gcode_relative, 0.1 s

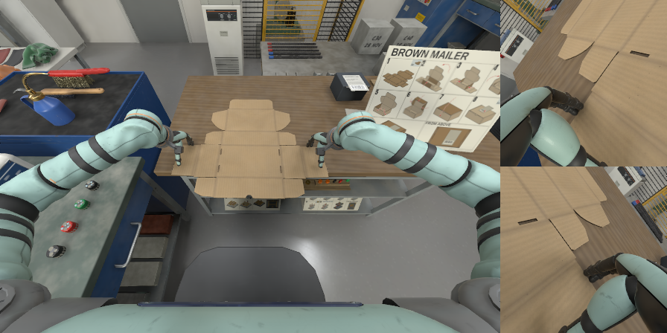R 482 -228 878, -12 -2 -99, 98 16 -12, 81, tips 13 -10 103, 18 89 104, 4 89 106. L 489 230 878, -12 3 -99, -97 19 12, 81, tips 12 11 103, 18 -89 104, 4 -91 106. Base. Head 0 50. Camera 133 0 1353, 53 0 -85, 0 -100 0

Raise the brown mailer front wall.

T1 G91 G1 X-1.8 Y-0.3 Z-0.1
T2 G91 G1 X-1.1 Y0.1 Z0.1
